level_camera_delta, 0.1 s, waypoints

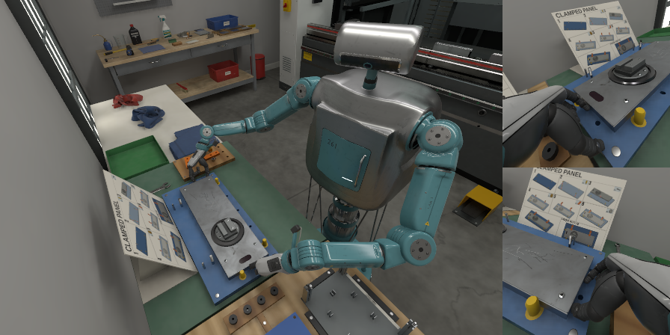R -294 813 891, 24 88 -41, -86 0 -51, 28, tips 14 18 123, 15 78 125, 6 44 66. L -9 812 438, -12 90 42, 96 0 28, 39, tips 15 -11 124, 23 -87 126, 6 -44 74. Base. Camera 828, -4 65 76, 100 7 0

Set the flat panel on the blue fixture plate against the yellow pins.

R500500501500500499503t502497501i501500500m500500500 L502499498500501500498t500499500i499503500m500500500 B500500500
